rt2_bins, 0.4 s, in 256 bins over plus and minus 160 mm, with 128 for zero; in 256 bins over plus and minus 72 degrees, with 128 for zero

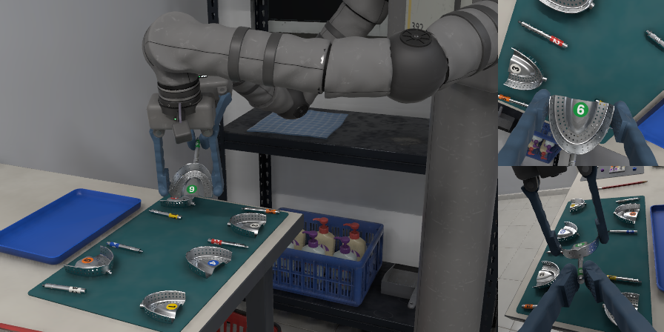R 586 -56 970, 43 75 -50, 84 -54 -8, 6. L 639 37 927, -11 -20 -97, 87 -50 0, 73. Camera 958 945 1323, -40 -84 -36, -90 44 -3

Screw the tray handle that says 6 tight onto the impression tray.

0 128 128 128 131 134 124 255 128 128 128 128 128 128 124
